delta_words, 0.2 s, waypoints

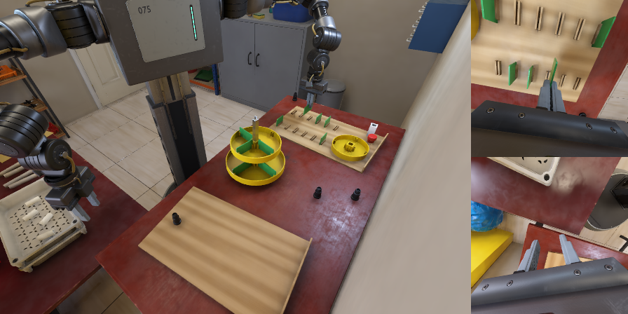R -438 538 388, 0 100 0, 11 0 99, 40. L 321 583 978, 1 100 -1, -73 1 68, 2. Base. Camera 679, -3 68 74, 100 5 0

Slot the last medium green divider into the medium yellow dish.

R down 1 ccw 1 L left 32 up 25 near 31 tipaway 0 close 2 B500500500
